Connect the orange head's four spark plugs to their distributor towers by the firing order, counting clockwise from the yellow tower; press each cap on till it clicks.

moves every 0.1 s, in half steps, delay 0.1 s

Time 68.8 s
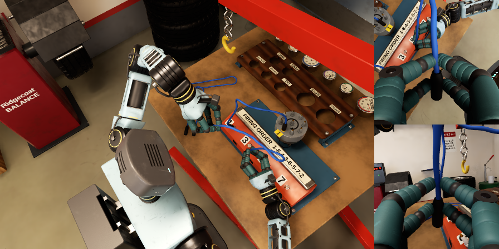C560 R525747362462473589590511542003t518492632i519511632m481514630r481490630e531756238 L495682355544587481459501409000t518506631i519494630m481488630r481512631e440678418

R545456563476484491500e588404568 L559570534495532470500
R552450573472482489500e588380582 L563582538494532463500
R557448577469482486500e581354595 L563592541491530455500
R559446580469484486500e564334601 L559598543488526449500
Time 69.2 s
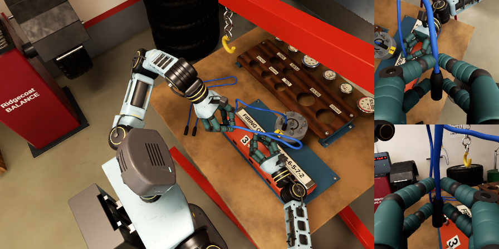C560 R533740373452487587586513550003t518492632i519511632m481514630r481490630e545742248 L506695360554578469444506418000t518506631i519494630m481488630r481512631e437691426

R566448578470488485500e540334608 L553604543485522444500
R569450578474494486500e515344611 L546608542482516441500
R569456572479498485500e495368612 L536610538479510438500
R569460567484502485500e481396609 L528612535478504437500
